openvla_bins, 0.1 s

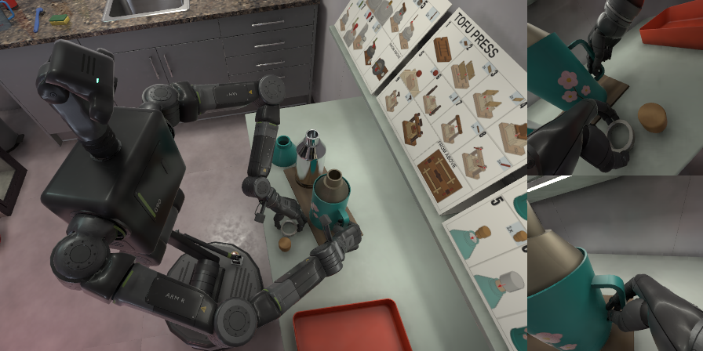R 252 162 1033, -8 -16 98, 98 -18 5, 0, tips 15 41 124, 24 50 125, 6 51 125, -10 41 61, -21 41 55. L 91 182 1107, 6 68 73, -100 -2 10, 53, tips 15 -12 124, 24 -80 125, 6 -80 125, -10 -43 56, -22 -42 51. Base. Camera 1849, -7 -57 -82

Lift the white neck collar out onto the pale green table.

128 128 128 128 128 128 104 128 117 128 127 136 128 129 137 129 128 129 129 128 127 129 128 128 128 128 128 128 144 128 128 128 128 128 128 128 127 127 128 128 128 128 128 128 128 128 128
